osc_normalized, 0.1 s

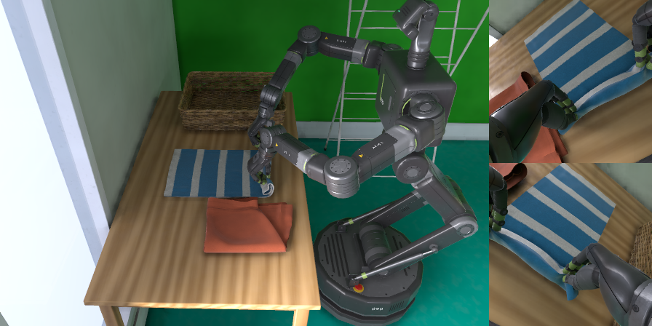R 513 -84 63, -37 13 -92, 93 7 -37, 0, tips 15 37 126, 23 52 126, 6 51 126, -13 47 121, -27 49 110. L 511 102 63, -38 -12 -92, -92 7 37, 0, tips 13 -36 125, 19 -52 125, 4 -51 126, -12 -47 122, -28 -49 110. Base. Camera 563 1306 1080, 2 -78 -62, -100 -2 0

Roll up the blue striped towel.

[0.006, -0.005, 0.005, -0.001, 0.030, 0.000, 1.00, 0.000, 0.000, 0.000, 0.000, 0.000, 0.000, 0.000, 0.000, 0.000, 0.000, 0.000, 0.000, 0.000, 0.000, 0.000, 0.006, 0.001, 0.004, -0.001, 0.015, 0.000, 1.00, 0.000, 0.000, 0.000, 0.000, 0.000, 0.000, 0.000, 0.000, 0.000, 0.000, 0.000, 0.000, 0.000, 0.000, 0.000, 0.000, 0.000, 0.000]
